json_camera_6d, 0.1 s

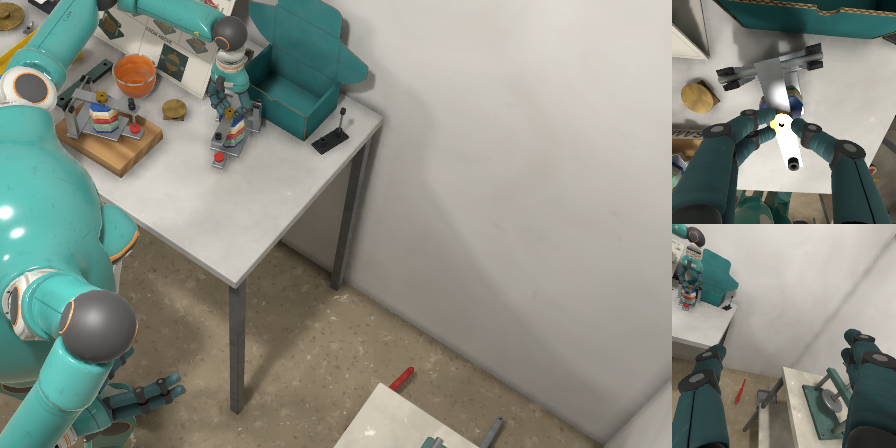R -294 228 1366, 72 -47 51, 66 24 -71, 126, tips 0 -75 146, 12 74 147, -12 74 147. L -240 -259 1979, -10 56 82, 84 49 -24, 16, tips 0 16 145, 12 -17 147, -12 -16 146. Base. Camera 1629, 10 -56 -83
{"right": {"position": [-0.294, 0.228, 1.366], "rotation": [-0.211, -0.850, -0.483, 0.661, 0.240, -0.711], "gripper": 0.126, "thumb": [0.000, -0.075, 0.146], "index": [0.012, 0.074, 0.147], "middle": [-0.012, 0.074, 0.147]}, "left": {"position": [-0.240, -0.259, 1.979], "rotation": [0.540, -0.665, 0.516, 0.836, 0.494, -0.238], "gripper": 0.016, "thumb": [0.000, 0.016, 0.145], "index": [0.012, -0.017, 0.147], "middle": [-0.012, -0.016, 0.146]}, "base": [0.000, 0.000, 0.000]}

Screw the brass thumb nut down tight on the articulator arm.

{"right": {"position": [-0.294, 0.228, 1.366], "rotation": [-0.211, -0.849, -0.484, 0.661, 0.241, -0.711], "gripper": 0.126, "thumb": [0.000, -0.075, 0.146], "index": [0.012, 0.074, 0.147], "middle": [-0.012, 0.074, 0.147]}, "left": {"position": [-0.240, -0.258, 1.981], "rotation": [0.562, -0.652, 0.509, 0.822, 0.511, -0.251], "gripper": 0.001, "thumb": [0.000, -0.012, 0.129], "index": [0.012, 0.006, 0.136], "middle": [-0.012, 0.005, 0.136]}, "base": [0.000, 0.000, 0.000]}
